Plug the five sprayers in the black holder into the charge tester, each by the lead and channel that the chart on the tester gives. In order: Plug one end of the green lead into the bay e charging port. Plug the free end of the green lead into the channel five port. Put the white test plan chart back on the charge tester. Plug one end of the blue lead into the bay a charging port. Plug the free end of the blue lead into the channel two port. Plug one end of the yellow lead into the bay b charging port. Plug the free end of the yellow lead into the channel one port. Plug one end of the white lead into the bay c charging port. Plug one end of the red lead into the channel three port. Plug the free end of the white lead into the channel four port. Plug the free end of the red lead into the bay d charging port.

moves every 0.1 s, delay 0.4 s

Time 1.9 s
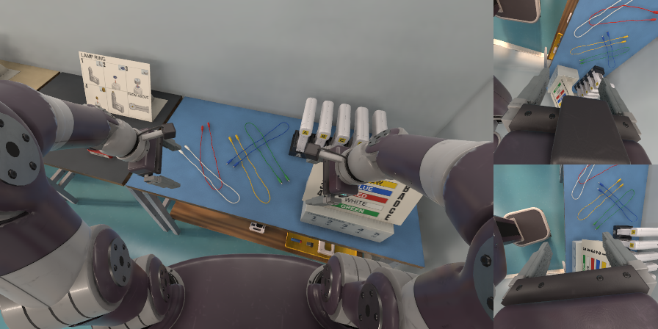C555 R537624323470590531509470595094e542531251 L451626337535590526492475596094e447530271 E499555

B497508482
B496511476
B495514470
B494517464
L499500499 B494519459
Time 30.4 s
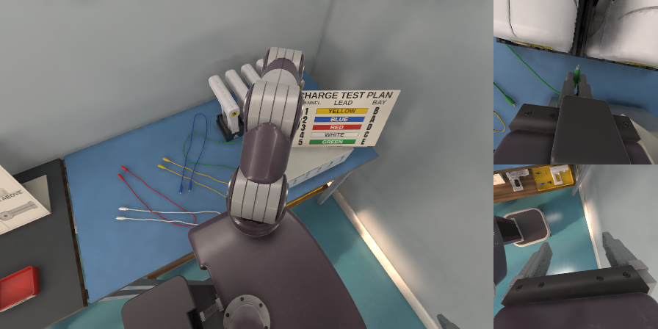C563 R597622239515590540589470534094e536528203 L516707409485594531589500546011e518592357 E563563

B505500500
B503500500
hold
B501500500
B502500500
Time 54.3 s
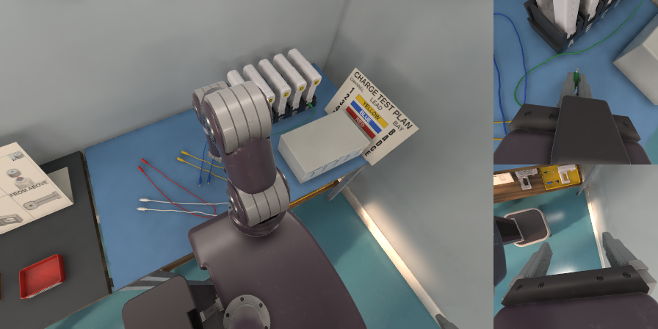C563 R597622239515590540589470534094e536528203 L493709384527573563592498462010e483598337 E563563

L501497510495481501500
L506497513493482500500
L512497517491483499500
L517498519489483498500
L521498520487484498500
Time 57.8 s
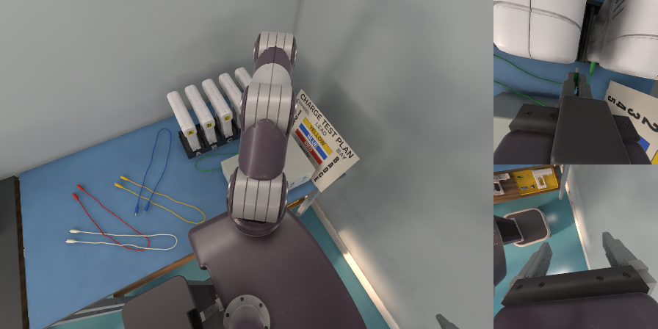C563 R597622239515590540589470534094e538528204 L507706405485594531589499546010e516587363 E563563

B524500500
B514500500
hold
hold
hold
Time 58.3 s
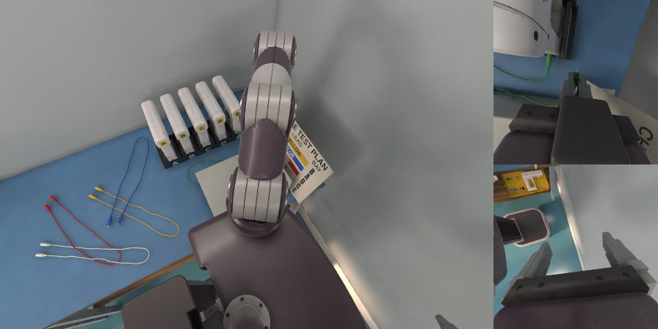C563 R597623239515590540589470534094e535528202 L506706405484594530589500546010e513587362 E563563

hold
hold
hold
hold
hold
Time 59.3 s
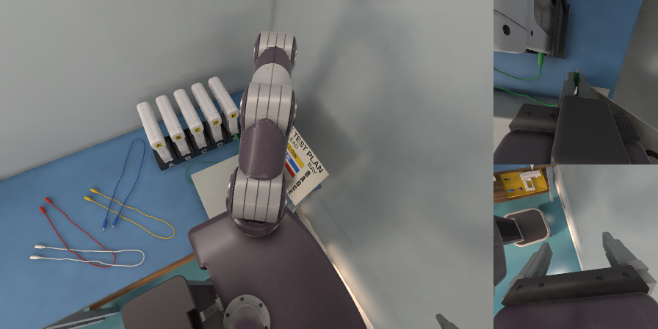C563 R597622239515590540589470534094e536528203 L507706405485594531589500546010e514587362 E563563

L547497480506496503500
L540496466508495504500
L534495458509495505500
L531496455509496505500
L530497454508497505500
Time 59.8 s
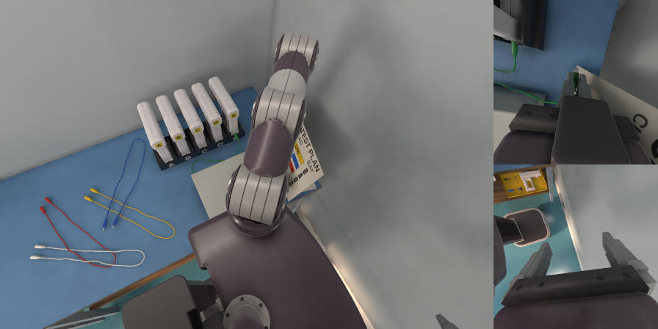C563 R597622239515590540589470534094e536528202 L528705407481592533588500548010e532588359 E563563

L529497454508500505500
L527497453508504504500
L526498452508508503500
L525499451508512503500
L523499450508515503500
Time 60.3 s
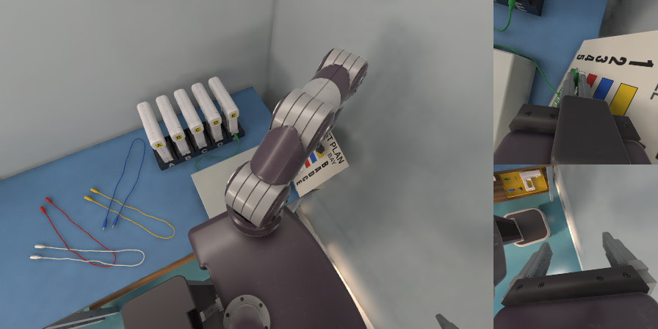C563 R597622239515590540589470534094e535528203 L546704386471584545584500554010e554588343 E563563

L523499449508516503500
L523499450507516503500
L521501451506515503500
L509503454506507503500
L494505459505498502500
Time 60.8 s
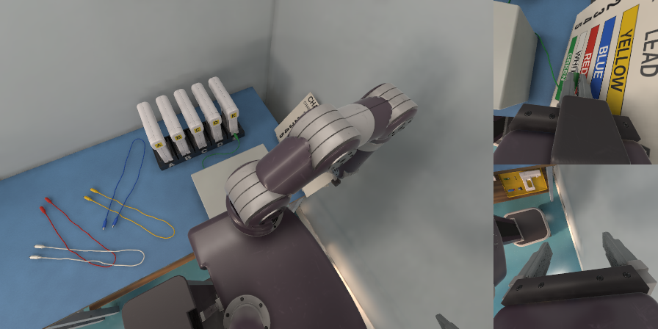C563 R597622239515590540589470534094e535528203 L560703360477575563593498537010e570592317 E563563

L481506472502489502500
L472507484500483501500
L464509489499483500500
L460511489499487500500
L466510490500493500500
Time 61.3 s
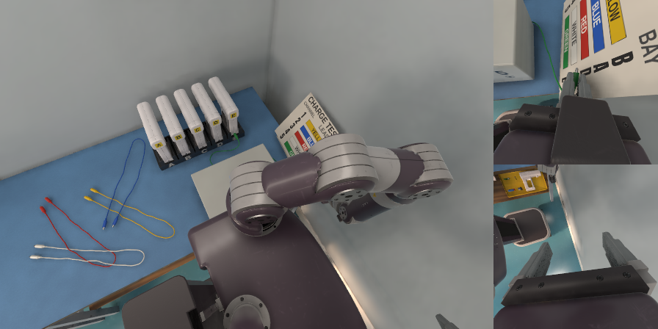C563 R597623239515590540589470534094e535528203 L565705336482566573597499525010e576598292 E563563

L476507492500497500500
L487503495
hold
hold
hold
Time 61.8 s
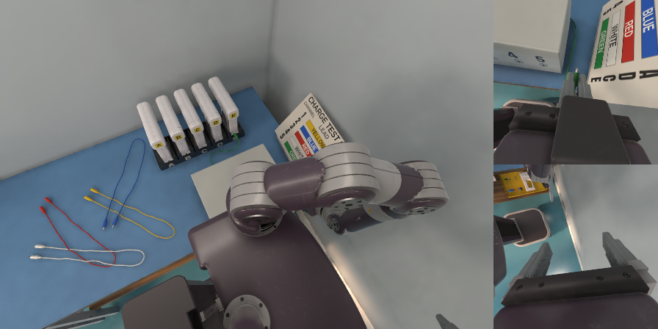C563 R597622239515590540589470534094e535528203 L547710329466566568589499545010e575604289 E563563

hold
hold
L499500500
L499500501
hold
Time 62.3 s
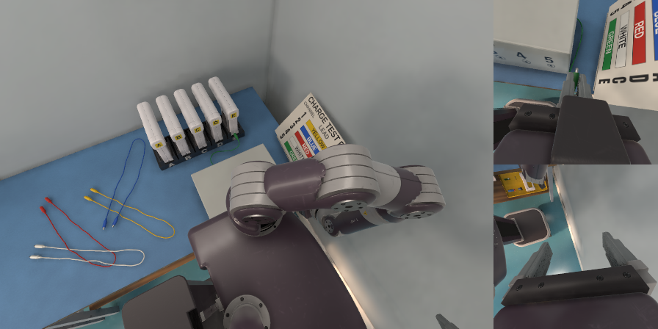C563 R597622239515590541589470534094e535528203 L546710329466566567589500545010e575604289 E563563

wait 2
L494504498
L488508496
L484510495
L484510495
L484510495
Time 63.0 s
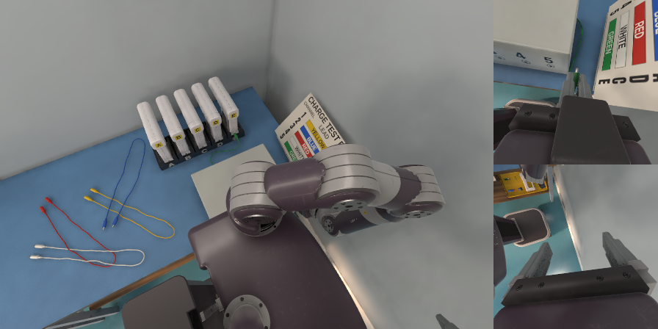C563 R597622239515590541589470534094e535528203 L545711329466566567589500545010e575605289 E563563

L484510495
L484510495
L484510495
L487508497
L490506500
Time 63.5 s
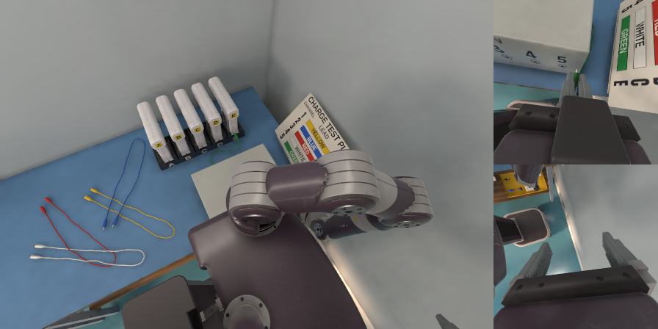C563 R597622239515590541589470534094e535528203 L537717326466566567589500545010e573612285 E563563

L493503502
L496501504
L497499504
L497499504
L497499504
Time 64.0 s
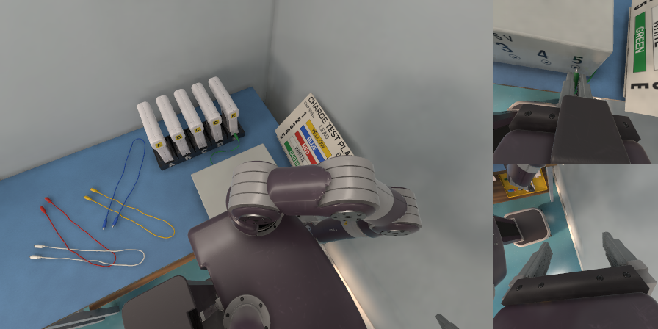C563 R597622239515590541589470534094e535528203 L531721325466566567589500545010e572617284 E563563

hold
hold
hold
L497499505
hold
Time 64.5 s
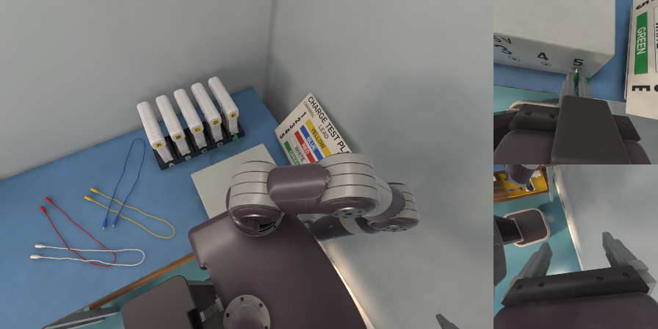C563 R597623239515590541589470534094e535528204 L531721326466567566589500546010e571617286 E563563

L497500505501500501500
hold
hold
L498499501
L499499499
L500502498
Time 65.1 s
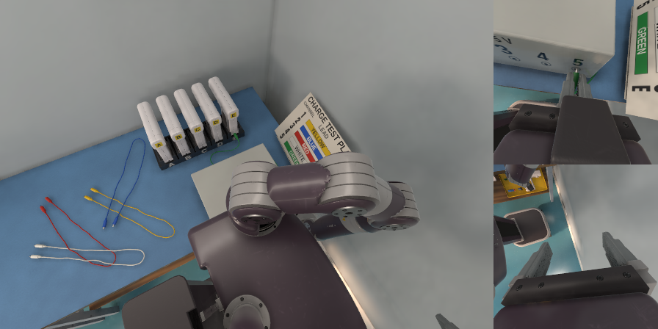C563 R597623239515590541589470534094e535528204 L531721327466567566589500546010e571617287 E563563

L500504498
L500502500
L499500502
L498500504
L497500504
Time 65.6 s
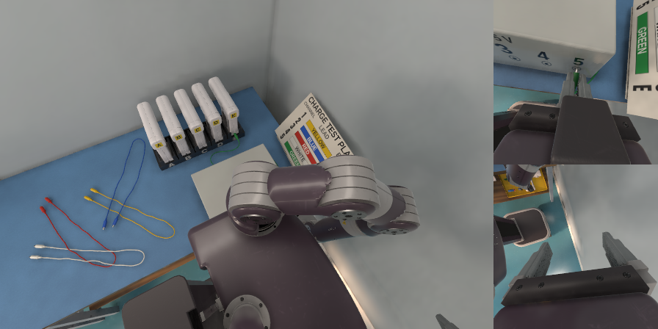C563 R597622239515590540589470534094e535528203 L531722325465566567589500546010e572618284 E563563

hold
L498499503
hold
hold
L497499504
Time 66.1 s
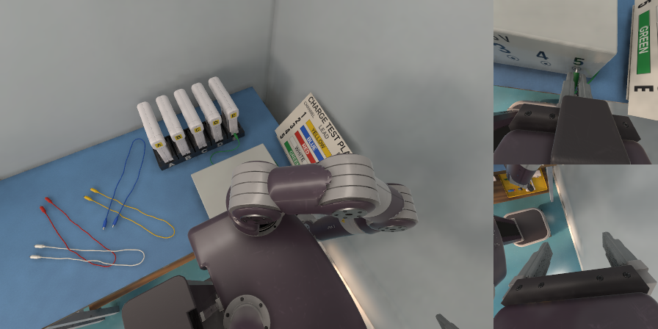C563 R597623239515590541589470534094e535528204 L531722326466567566589500546010e571618286 E563563

L497499505
hold
hold
hold
L499499501
L500498498
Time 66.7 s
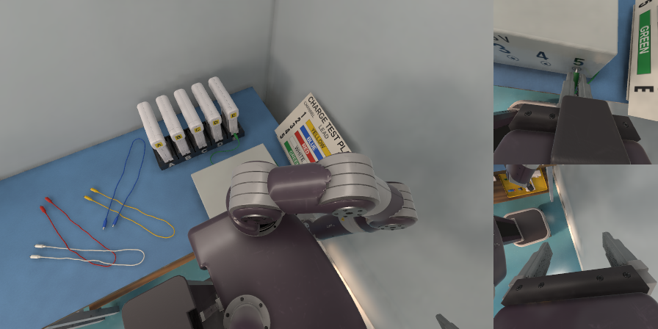C563 R597623239515590541589470534094e535528204 L531722327466567566589500546010e571618287 E563563

L501496498
L500494499
L500494500
L499495501
L497497503
L497499504
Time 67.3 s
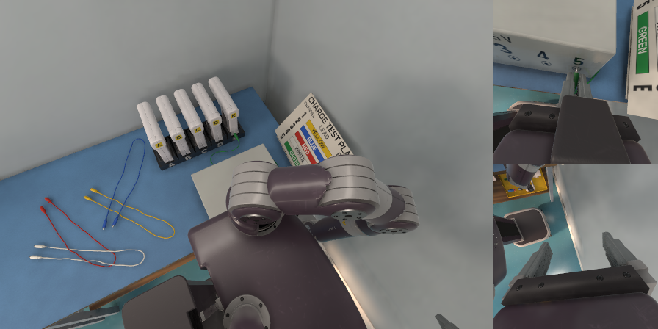C563 R597622239515590541589470534094e535528203 L531721325466566567589500546010e572617284 E563563

hold
hold
hold
L497499504
L497499505
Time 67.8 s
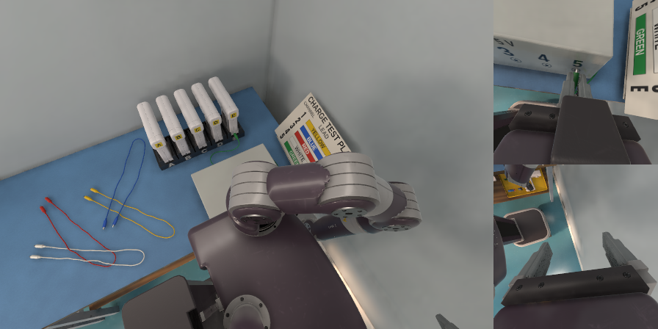C563 R597623239515590541589470534094e535528204 L531720326466567566589500546010e571615286 E563563

hold
hold
hold
L498500502
L499500499
L500502498
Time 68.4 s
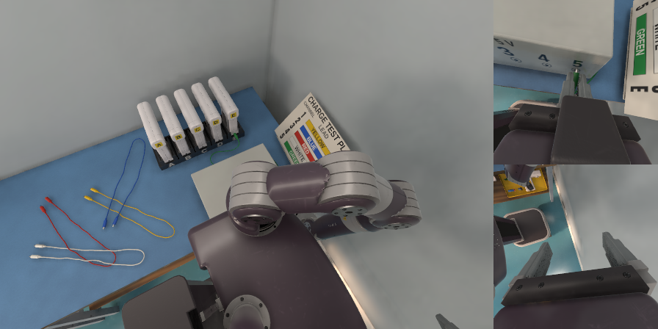C563 R597623239515590541589470534094e535528204 L531720326466567566589500546010e571615287 E563563

L501504498
L500505499
L500505499
L500505500
L499504501
L498502502
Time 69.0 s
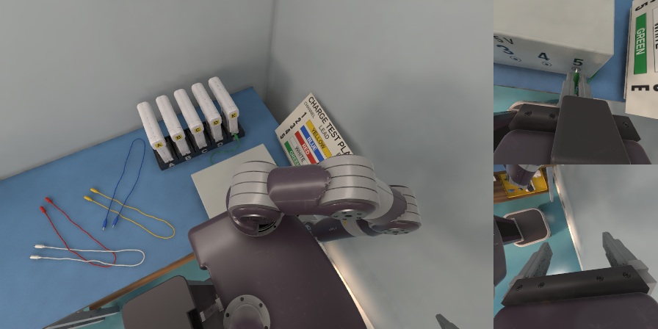C563 R597622239515590541589470534094e536528203 L531721325465566567589500546010e572617284 E563563

L498501503
L498500503
L498499503
hold
L498500502
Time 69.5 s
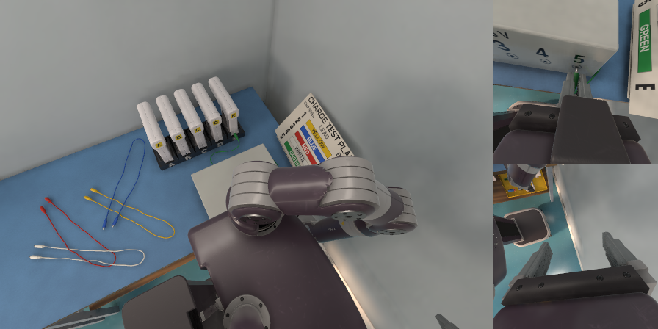C563 R597622239515590541589470534094e535528203 L531723326466566567589500546010e571619285 E563563

hold
L499500502
hold
L499499502
L499498502
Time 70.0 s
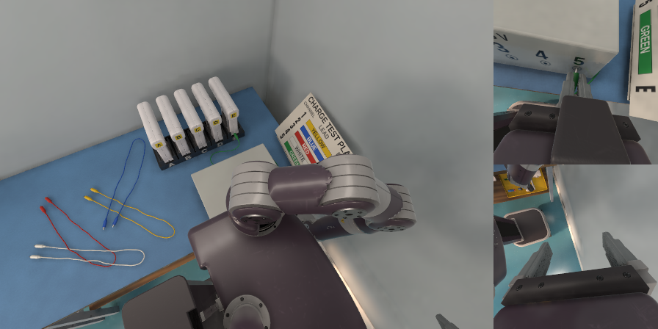C563 R597622239515590541589470534094e535528203 L531723326466566566589500546010e571619286 E563563

L499497503
L498496503
L498496504
L497498506
L496499507
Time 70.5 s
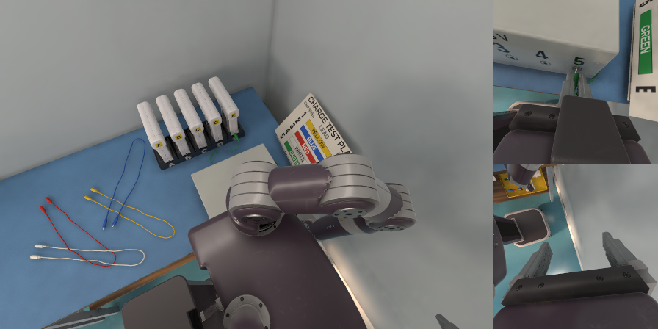C563 R597622239515590541589470534094e535528204 L531723326465567566589500546010e571618287 E563563

L496499508
hold
hold
hold
L496499507
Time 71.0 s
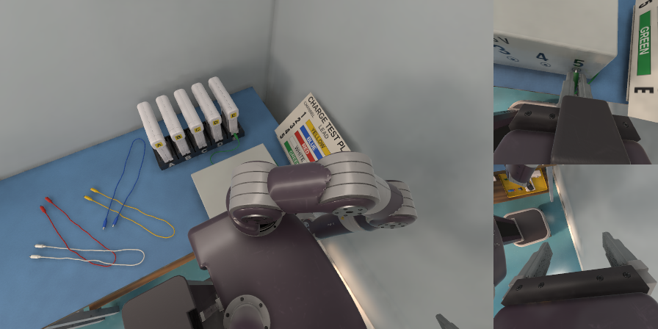C563 R597623239515590541589470534094e535528204 L530722327466567566589500546011e571618289 E563563

hold
hold
hold
L496499505
L497499503
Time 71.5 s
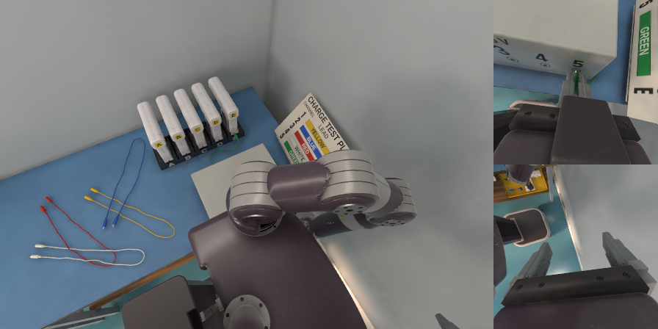C563 R597623240515590541589470534094e535528204 L530722328466568565589500546011e571617289 E563563

L499500502
L500500500
hold
hold
L499499500499500499500
L499499500497500498500
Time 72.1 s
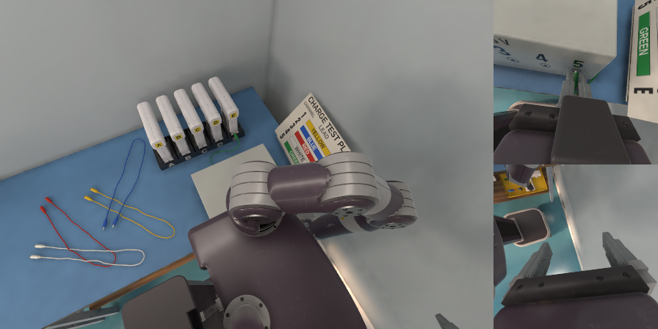C563 R597622239515590541589470534094e535528203 L531722327465566566589500546011e571618287 E563563

L499499500497500498500
L500499500497500499500
L500499500497500499500
L500499500497500498500
L499499500497500498500
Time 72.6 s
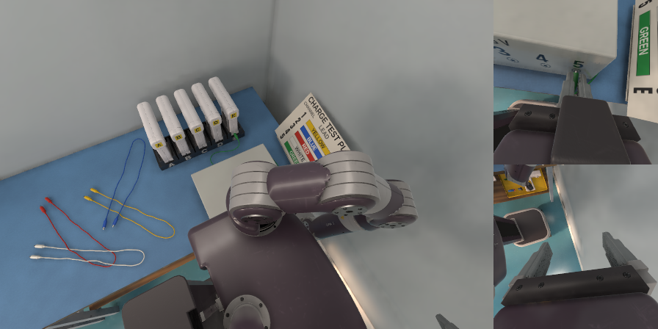C563 R597622239515590541589470534094e535528203 L531722327467569564589500546011e571616288 E563563

L499499500496500499500
L499499500496500499500
L500499500497499498500
L500500500497500498500
L499500500497500498500
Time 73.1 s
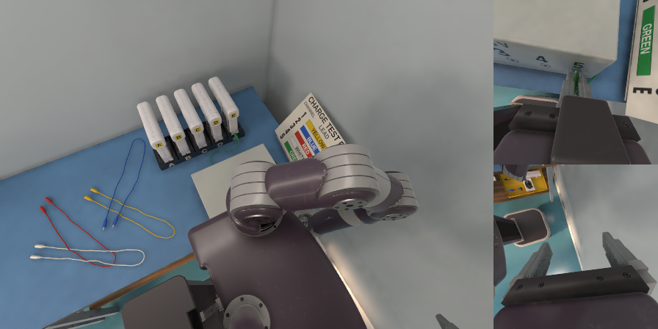C563 R597622239515590541589470534094e535528203 L530721327469573560589500545011e570613291 E563563

L499500501497500499500
L499499502
L498499504
L497500505
L496500507
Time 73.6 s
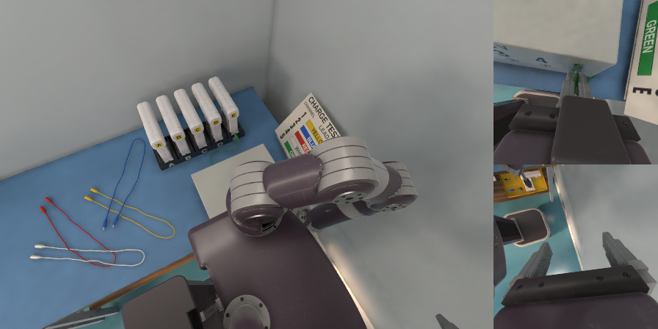C563 R597622239515590541589470534094e536528203 L531721327471578556589500546011e569611295 E563563

L496500507501500500500
L497500506
hold
hold
L498500503
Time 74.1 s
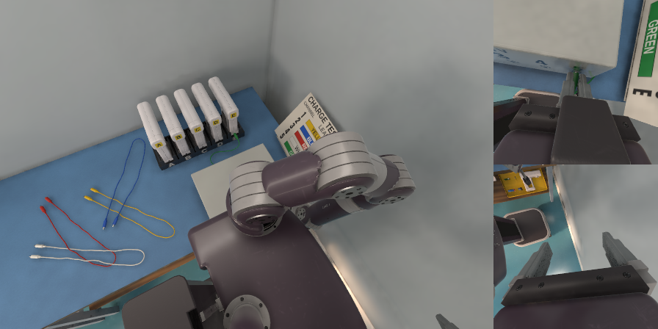C563 R597623239515590541589470534094e535528204 L530721328471579555589500546011e568610299 E563563

L499500501
L500500500
L500500499
hold
hold
L500500499499500500515
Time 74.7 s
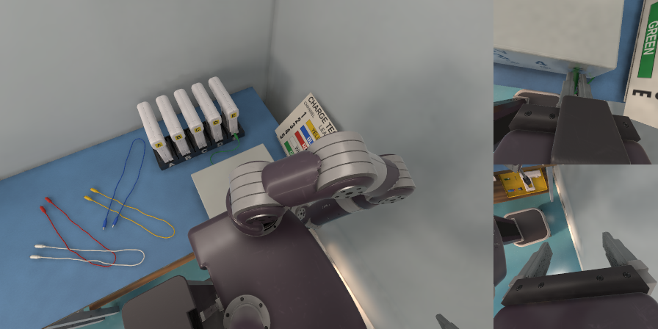C563 R597622239515590541589470534094e535528203 L530721328471578555589500546011e569610297 E563563

L500500499499500500511
hold
hold
hold
hold
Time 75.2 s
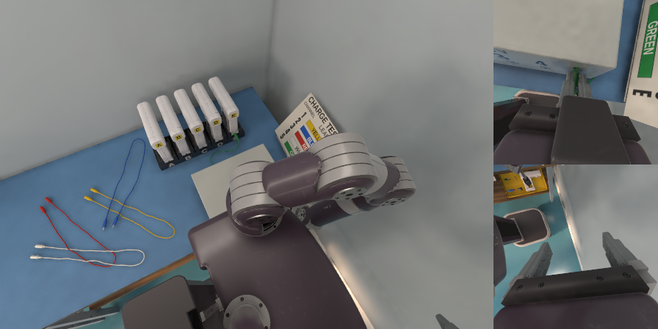C563 R597622239515590541589470534094e535528203 L530721327471578555589501546022e569610297 E563563

L501493498
L502486495
L505481493501500500500
L508479492503500501500
L514476493506500502500
L519476494507500504500
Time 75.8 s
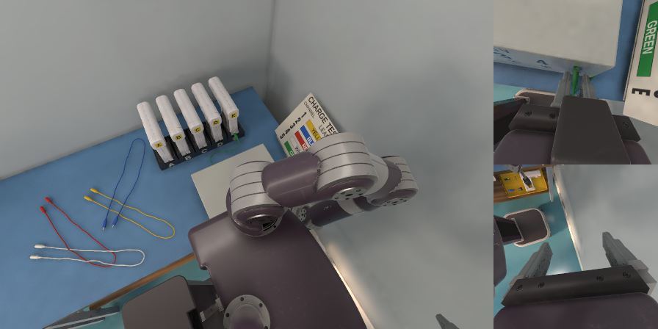C563 R597622239515590540589470534094e535528203 L531717326471578555589501546022e569608295 E563563

L517480495506500504500
L511486496505500503500
L505493498
hold
hold
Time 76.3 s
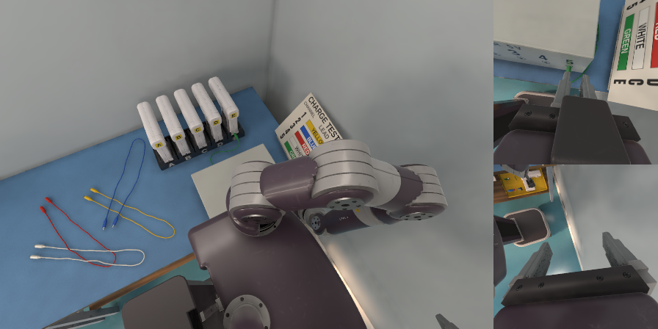C563 R597623239515590540589470534094e535528203 L538707323469572561589500546022e573598285 E563563

hold
B501496500
B502486500
B504472500
L502498497 B506458500
B507448499
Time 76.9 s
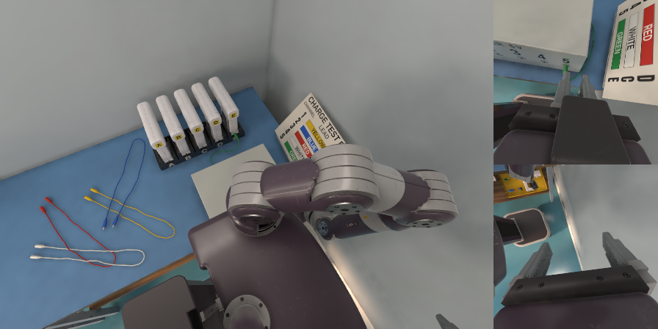C563 R597622239515590541589470534094e536528203 L540705322468570563589500546022e574597283 E563563

B508441499
B509440499
B508443500
B507452500
B505464500
